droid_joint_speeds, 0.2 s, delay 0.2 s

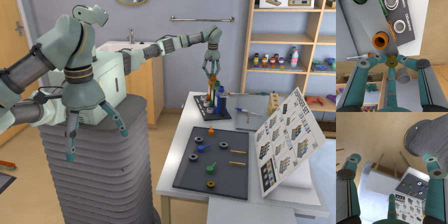R joints 168 73 -126 113 -130 165 57, 278 -417 1176, 0 0 -100, 0 100 0, 142, tips 0 -82 147, 71 41 147, -71 41 147. L joints 84 76 -68 60 -146 130 146, 406 676 961, 0 0 -100, -86 -51 0, 26, tips 0 21 147, 18 -11 147, -18 -11 147. Torso joints 316. Base. Camera 634 -894 1537, -27 84 -47, 95 30 -2

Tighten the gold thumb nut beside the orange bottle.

[0.00, 0.00, 0.00, 0.00, 0.00, 0.00, 0.00, 0.00, 0.000, 0.000, 0.000, 0.000, 0.000, 0.000, 0.000, 0.000, 0.000, 0.15, 0.02, -0.23, 0.03, 0.14, -0.10, -1.77, 0.94, 0.000, -0.051, -0.025, -0.046, 0.028, -0.032, 0.059, 0.033, -0.034, 0.000, 0.000, 0.000, 0.00]
